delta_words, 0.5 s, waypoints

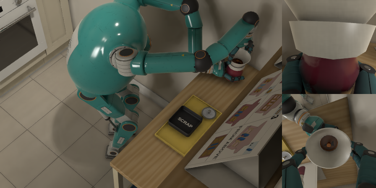R 496 1369 1276, 0 100 0, 81 0 58, 101, tips 0 -63 145, 12 55 147, -12 56 147. L 531 1477 1270, 99 6 -11, -11 1 -99, 51, tips 0 38 144, 12 -29 145, -12 -29 145. Base. Camera 1516, 1 80 61, 100 -2 0

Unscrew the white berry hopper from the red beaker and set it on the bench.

R left 1 up 1 cw 13 open 22t500492500i500515500m500513500 L left 1 away 2 ccw 1 close 14t500478496i500515497m500516497 B500500500
